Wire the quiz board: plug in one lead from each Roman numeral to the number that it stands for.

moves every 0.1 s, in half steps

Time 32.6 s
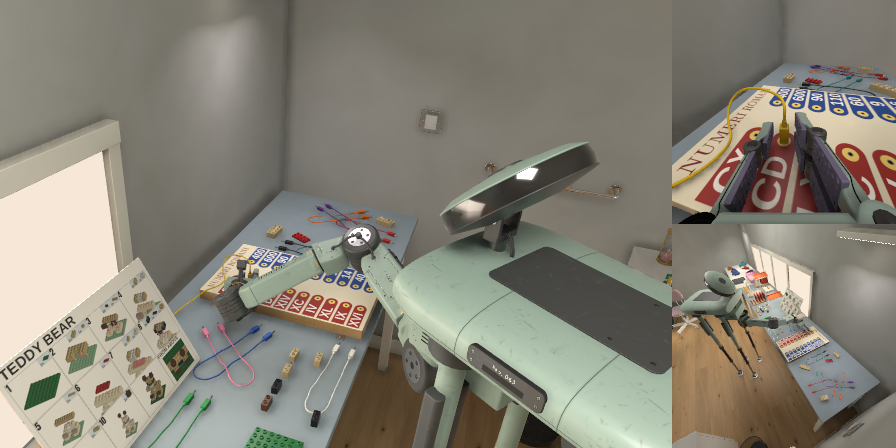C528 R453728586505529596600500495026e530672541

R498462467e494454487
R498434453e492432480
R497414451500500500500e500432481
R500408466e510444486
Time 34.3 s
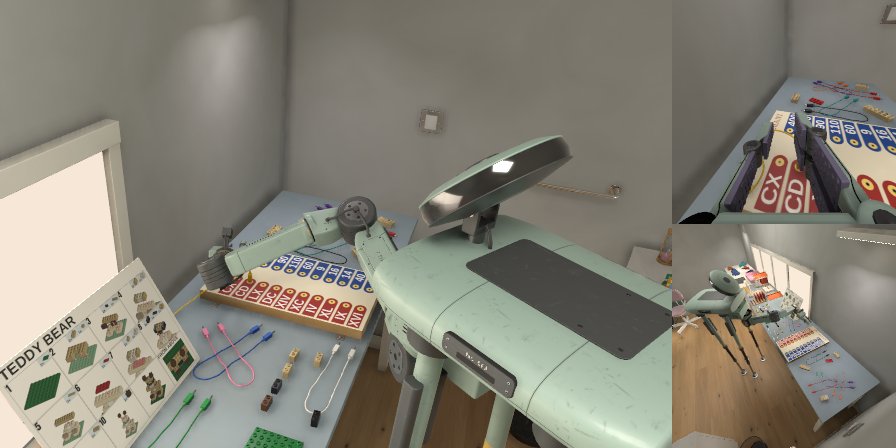C528 R443702582504529596600500496026e525654542

B518505501
hold
hold
hold
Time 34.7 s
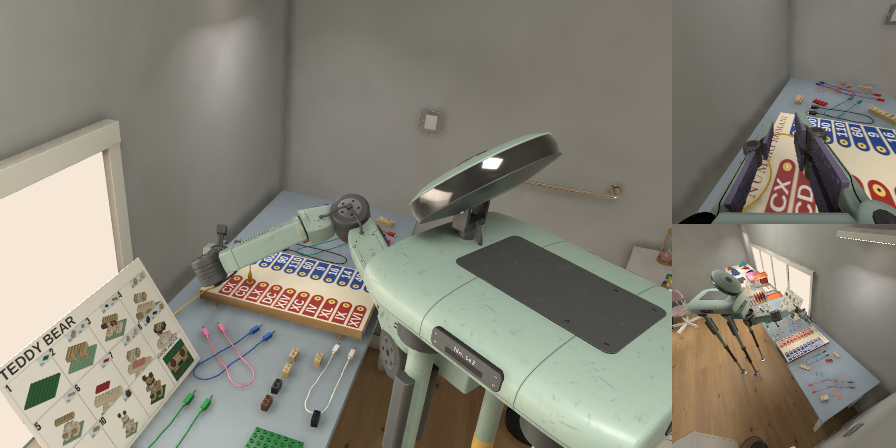C528 R440701583504529596600500496026e521654545

hold
hold
hold
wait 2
R500498500
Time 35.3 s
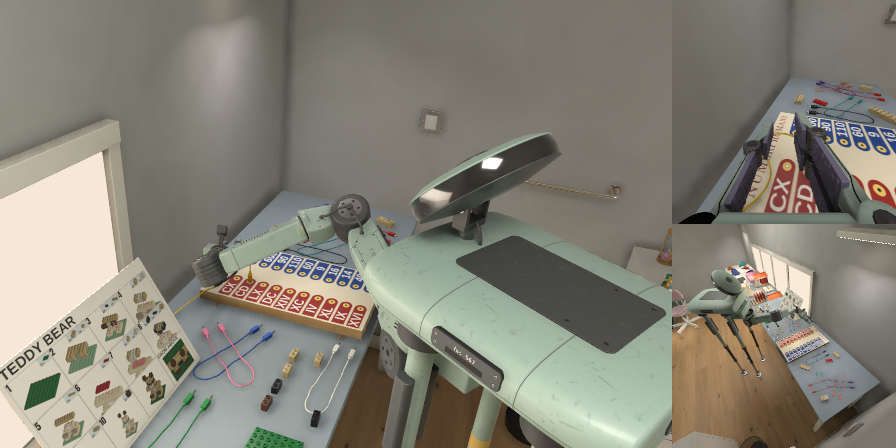C528 R441701583504529596600500496026e521654544

R499496498496500501500
R500494494487504504500
R502494485477508507500
R501496470469508510500
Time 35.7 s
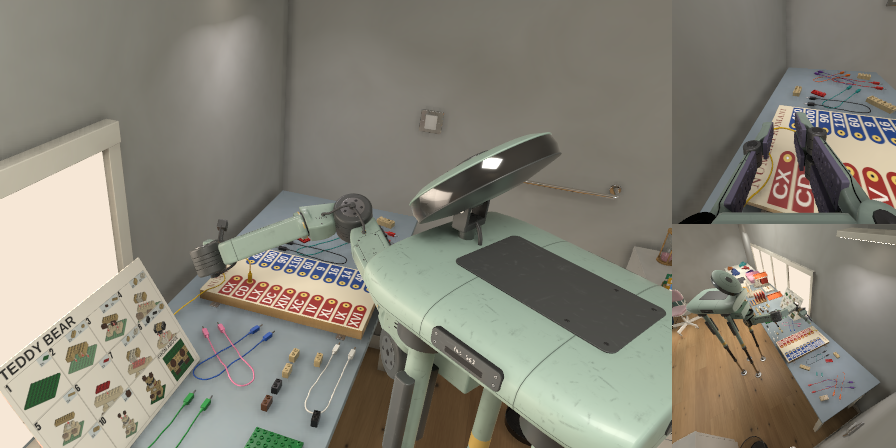C528 R441700581506540591600503492026e522654545

R501496458466508511500
R499494444462510512500
R496494432462512512500
R489496426463512509500
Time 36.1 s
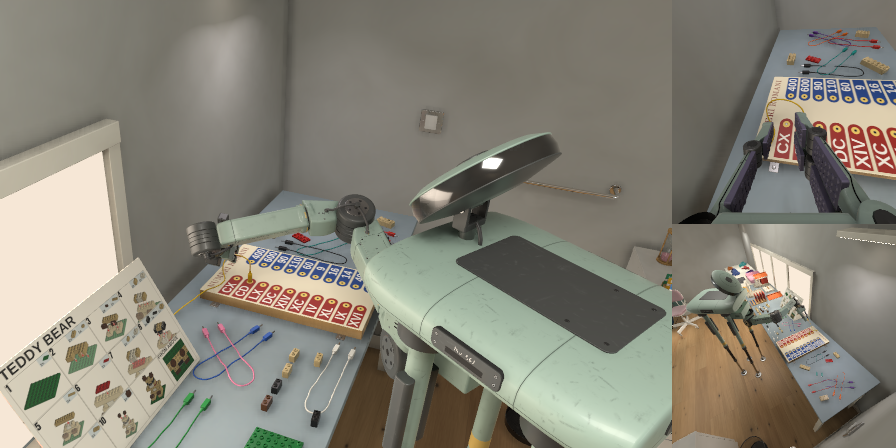C528 R440699568507564576598509483026e523654545

R483496426463510509500
R475496432464510511500
R468496437462510512500e474502489
R460498445462512512500e472492484
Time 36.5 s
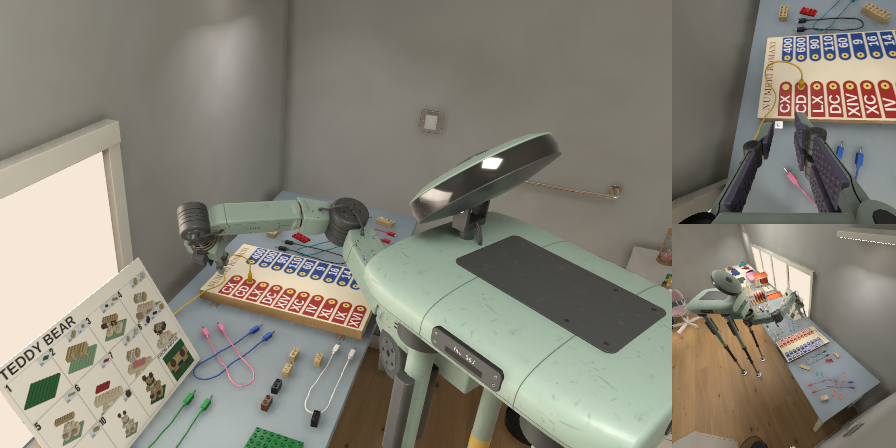C528 R434698554506583556596511473026e518656544

R453496452462512512500e467498483
R446498462464510511500
R440500468462510512500
R432508475462510512500
